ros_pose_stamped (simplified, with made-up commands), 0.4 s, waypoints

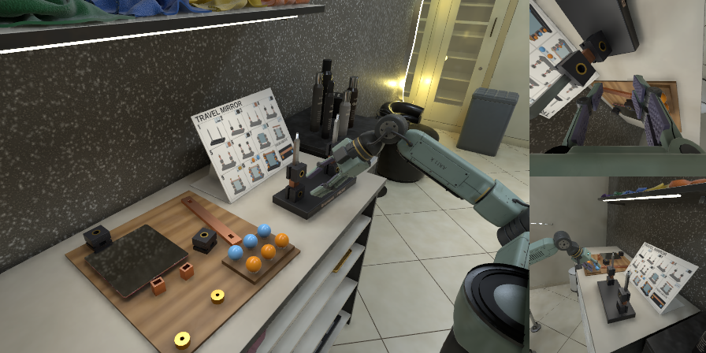R 676 -336 143, 63 23 -74, -72 53 -45, 48. Base. Camera 320 401 625, 51 -70 -50, -81 -59 1
pose: {position: {x: 0.6757, y: -0.3355, z: 0.1425}, orientation: {x: -0.482, y: 0.797, z: -0.068, w: 0.356}}
gripper: {position: 0.0483}
base: {forward: 0.0000, left: 0.0000, turn_left: 0.000}

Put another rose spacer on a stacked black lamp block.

pose: {position: {x: 0.6859, y: -0.2282, z: 0.1349}, orientation: {x: -0.670, y: 0.685, z: -0.094, w: 0.270}}
base: {forward: 0.0002, left: 0.0001, turn_left: 0.000}
